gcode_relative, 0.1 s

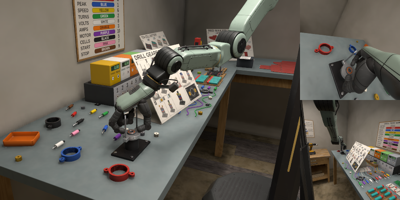R 343 719 58, 0 0 -100, 71 70 0, 21, tips 22 28 129, 22 84 130, 8 53 84, -14 49 75. Base. Camera -103 1333 443, 49 -80 -34, -85 -53 1

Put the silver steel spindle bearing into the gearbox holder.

G91 G1 X0.0 Y0.0 Z6.0 A0.0 B0.0 C0.0 S21.8
M100 (middle) 0.0 0.0 0.9
